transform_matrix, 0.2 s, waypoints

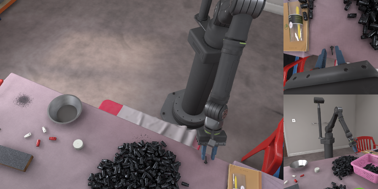R 564 -343 40, 46 -18 -87, -37 -93 0, 30. Camera 833 -764 1084, -52 21 -83, 35 94 2
matrix: 0.808 -0.366 0.461 0.564 -0.318 -0.930 -0.182 -0.343 0.496 0.000 -0.868 0.040; gripper: 0.030

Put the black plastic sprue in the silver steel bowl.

matrix: 0.807 -0.366 0.463 0.573 -0.317 -0.931 -0.183 -0.349 0.498 0.001 -0.867 0.021; gripper: 0.029
